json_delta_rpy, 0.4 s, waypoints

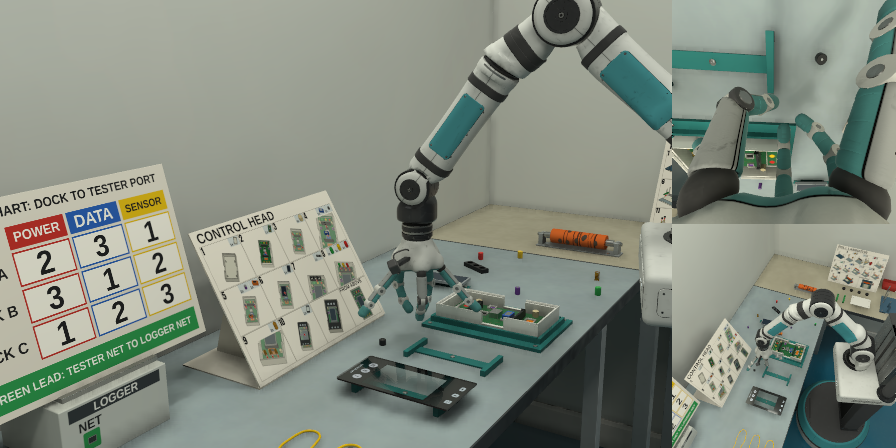R 569 -64 65, 0 -1 -100, 40 -92 1, 30, tips 0 -23 146, 112 -37 129, 14 19 146, -14 19 146, -110 -35 132. Base. Camera 214 1349 616, 34 -91 -25, -94 -34 -3

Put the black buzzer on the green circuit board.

{"arm": {"position": {"x": 58.1, "y": 40.9, "z": -28.4}, "rotation": {"roll": 0.4, "pitch": -0.1, "yaw": 14.6}, "thumb": {"thumb_x": 0.0, "thumb_y": 0.2, "thumb_z": -0.4}, "index": {"index_x": -0.1, "index_y": 0.0, "index_z": 0.6}, "middle": {"middle_x": 0.1, "middle_y": 0.1, "middle_z": 0.0}, "ring": {"ring_x": 0.0, "ring_y": 0.1, "ring_z": 0.0}, "little": {"little_x": -3.7, "little_y": -1.1, "little_z": -3.8}}}
